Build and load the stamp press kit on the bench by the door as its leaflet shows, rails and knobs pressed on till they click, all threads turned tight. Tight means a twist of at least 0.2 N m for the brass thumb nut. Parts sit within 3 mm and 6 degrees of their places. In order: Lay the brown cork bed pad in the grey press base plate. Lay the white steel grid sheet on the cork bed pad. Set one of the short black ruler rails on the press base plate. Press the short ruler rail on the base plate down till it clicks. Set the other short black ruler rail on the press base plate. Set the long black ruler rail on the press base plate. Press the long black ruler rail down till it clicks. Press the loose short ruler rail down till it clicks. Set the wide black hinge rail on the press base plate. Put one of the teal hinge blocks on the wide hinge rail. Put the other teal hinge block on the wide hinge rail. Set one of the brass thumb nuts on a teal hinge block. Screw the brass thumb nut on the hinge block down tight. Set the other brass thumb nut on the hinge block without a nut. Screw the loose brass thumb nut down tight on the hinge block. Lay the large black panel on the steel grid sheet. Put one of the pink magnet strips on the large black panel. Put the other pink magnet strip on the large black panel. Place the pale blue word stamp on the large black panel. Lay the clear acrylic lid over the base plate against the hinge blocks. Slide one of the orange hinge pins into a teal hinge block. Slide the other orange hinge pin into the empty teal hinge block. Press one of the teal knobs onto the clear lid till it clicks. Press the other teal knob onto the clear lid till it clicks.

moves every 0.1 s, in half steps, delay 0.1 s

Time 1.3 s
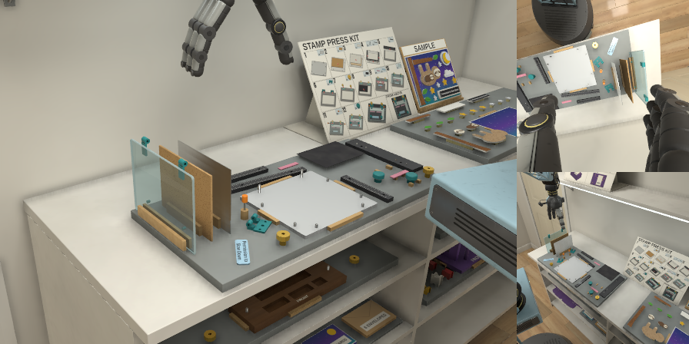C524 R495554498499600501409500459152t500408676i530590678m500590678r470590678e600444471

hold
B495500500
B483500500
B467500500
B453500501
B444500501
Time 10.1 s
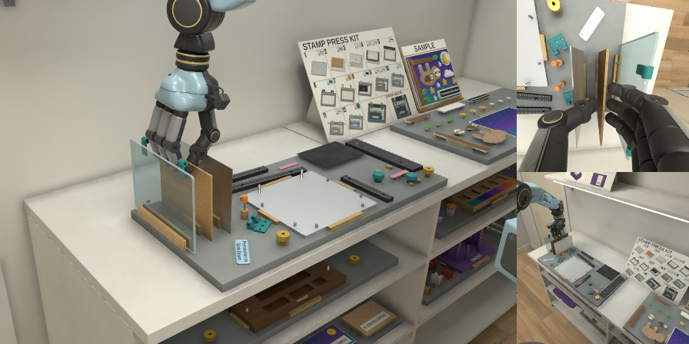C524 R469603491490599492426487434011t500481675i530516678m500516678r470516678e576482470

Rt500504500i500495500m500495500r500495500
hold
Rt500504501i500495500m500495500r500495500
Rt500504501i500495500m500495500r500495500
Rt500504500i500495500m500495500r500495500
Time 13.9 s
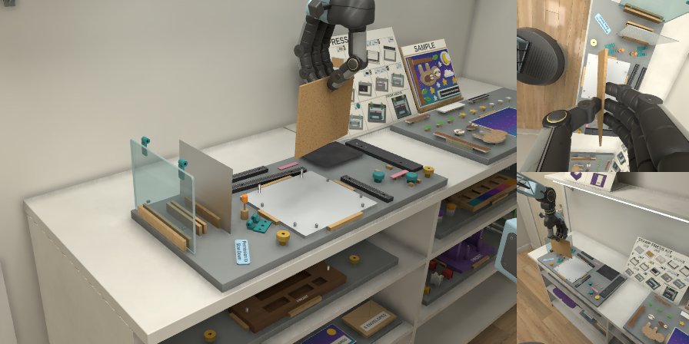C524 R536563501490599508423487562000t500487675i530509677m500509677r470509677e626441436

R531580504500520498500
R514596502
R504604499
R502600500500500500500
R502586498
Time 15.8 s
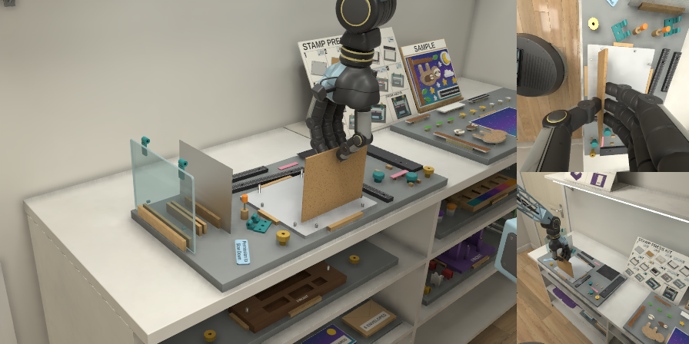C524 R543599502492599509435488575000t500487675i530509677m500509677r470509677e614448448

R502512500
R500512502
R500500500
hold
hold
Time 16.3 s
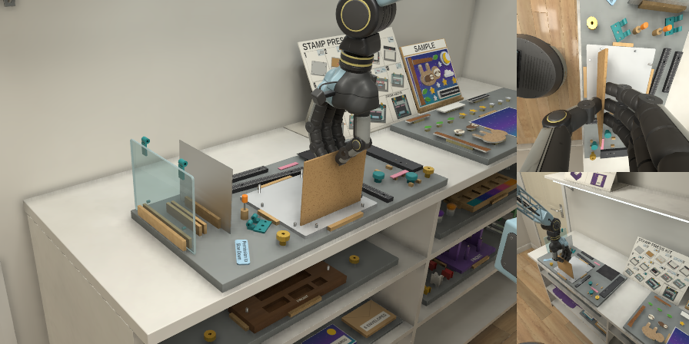C524 R544601502492599509435488575000t500488675i530509677m500509677r470509677e613449448

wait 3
R498500502
R491502511493500495500t500517492i500491496m500491496r500492497
R482504520486500488500t500514494i500492497m500493497r500493498
R470508536475498479500t500512495i500494498m500494498r500495498
R462512545468498474500t500510496m500495498r500495498
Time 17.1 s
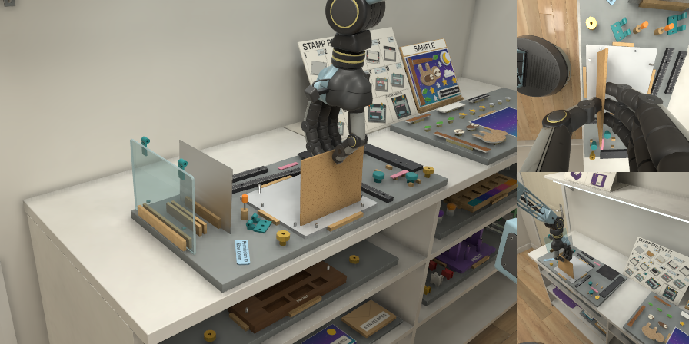C524 R541601505497600503434495575000t500487675i530509678m500509677r470509678e610451451

R458520550466500472500t500509496i500495498
R460524546468500472500t500508497r500496499e416588580
R465526539468500474500m500495499e419594573
R466528537470500474500t500507497i500495498m500496499
R470532536473500475500
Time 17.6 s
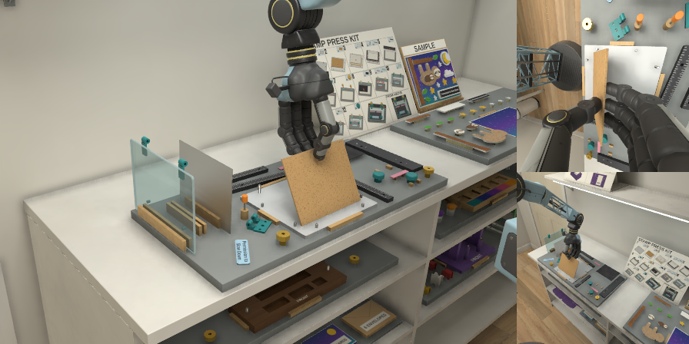C524 R532606515520595476437531571000t500487675i530510678m500510678r470510678e592469471

R472534534473500477500
R472536530473500477500r500496498
R474540530475500479500
R477542525477500479500
R481544523477500481500
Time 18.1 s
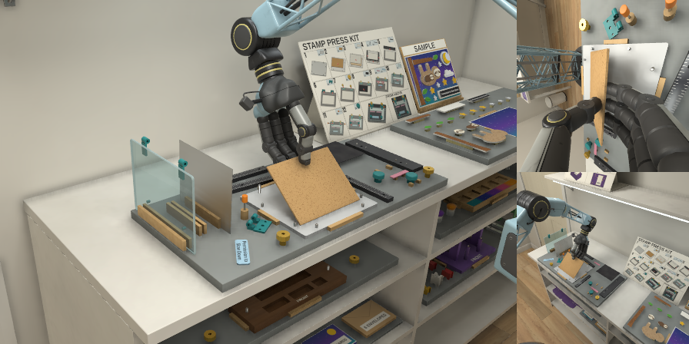C524 R526614523538582456446557561000t500487675i530510678m500510678r470510678e577497487

R480550521480500482500
R482554520482500484500
R486546516486500488500
R491536511491500493500
R495520505496498497500
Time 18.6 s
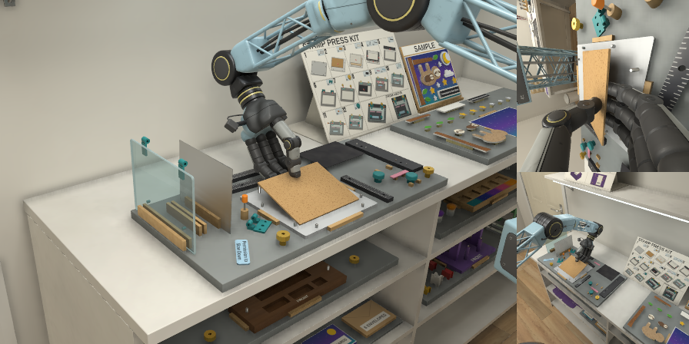C524 R522624527547569445455572552000t500487675i530510678m500510679r470511678e568527496

hold
R500502498500500500500t500506498m500494497
R502500500
hold
hold
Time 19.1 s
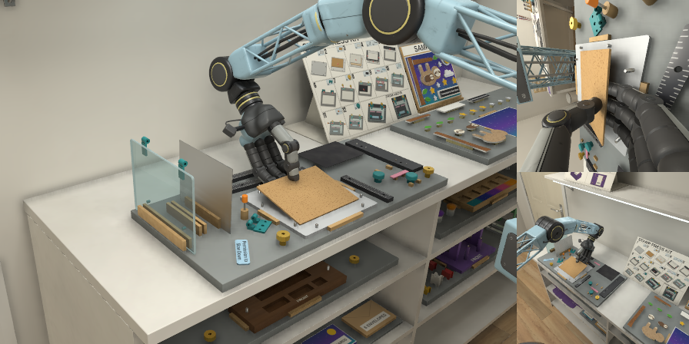C524 R522627527549567444456574550000t500487675i530511679m500511679r470511678e567532497

hold
hold
R502500502
hold
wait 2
R500498500509500507500t500504499i500495498m500495498r500496498
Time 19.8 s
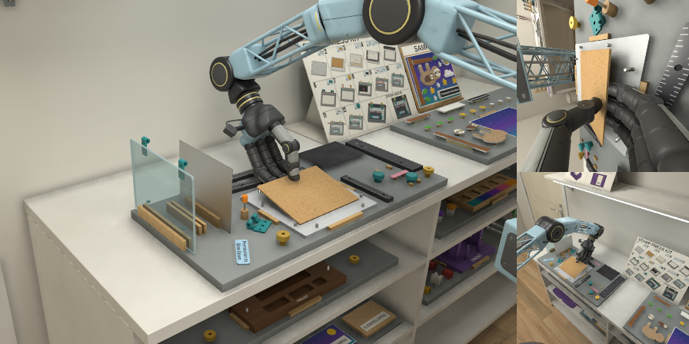C524 R522627528549567444456574550000t500487675i530511679m500511679r470511678e567532497

R502498500516500514500t500501499i500498499m500498499r500499499
R502498498523500521500t500499500i500501500m500501500r500501500
R502504498527500523500
R500504498529500524500
R502500498529500524500t500498500i500500499m500500499r500500499
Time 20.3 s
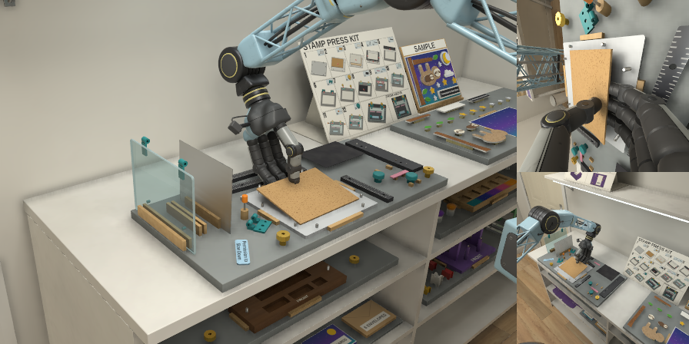C524 R522628528540579453448562559004t500486675i530513679m500513679r470513679e570517493

R502498502527500525500t500496501i500501499m500501499r500501499
R500500502527500525500t500492501i500505498m500505498r500504498
R498502502527500525500t500492501r500503498
R498500502529500524500t500493501i500503498m500503498r500503498
R499500504529500524500t500498501i500501500m500501500r500501500
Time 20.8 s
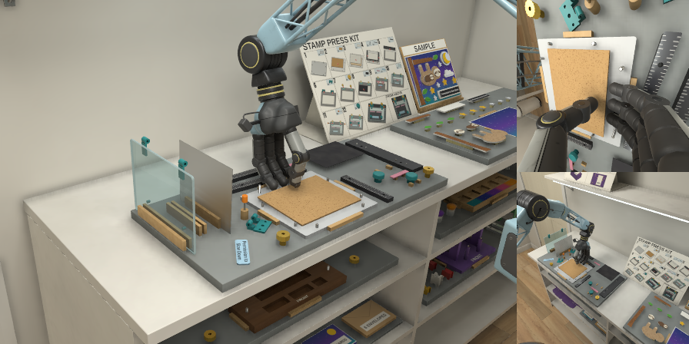C524 R521628528521595476438532571017t500478676i530519678m500519678r470518678e577496486

R498502502527500523500t500502500m500499500
R500500500516500516500i500499501
R500500500507500507500i500499500
hold
hold
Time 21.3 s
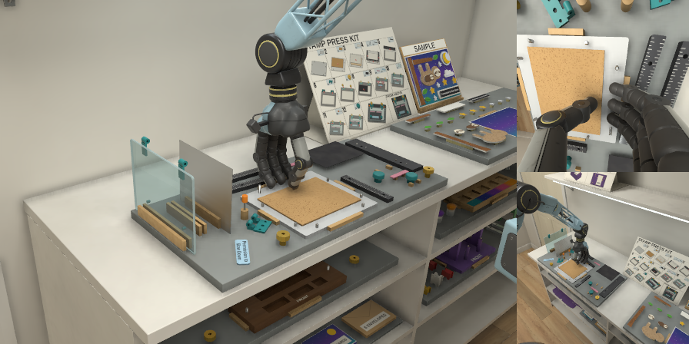C524 R521629529508599490435513575017t500479676i530519678m500519678r470519678e582485480

hold
hold
hold
R499498492491500491500
R498498486482498484500
R496500482477498479500
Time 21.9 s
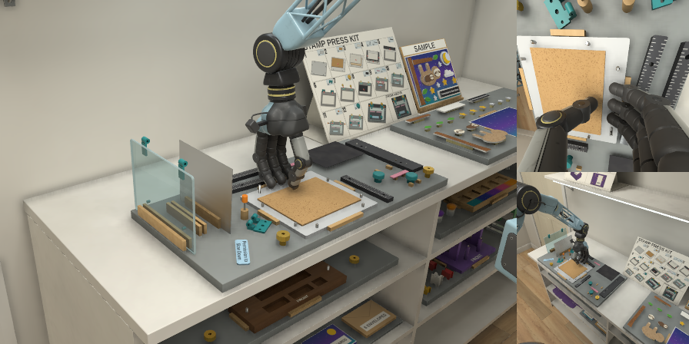C524 R520628528512598487435518574016t500479676i530519678m500518678r470519678e581486480

R496498482477498481500
R498498486484498488500
R503500492493500495500
R505500495
R505500495
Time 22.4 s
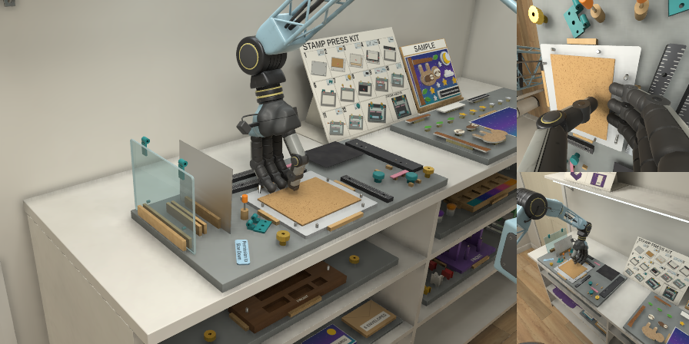C524 R520628524522594475437534570016t500479676i530519678m500518678r470519678e577494484

R503500496
R505500495
R505498495
R505500495
hold
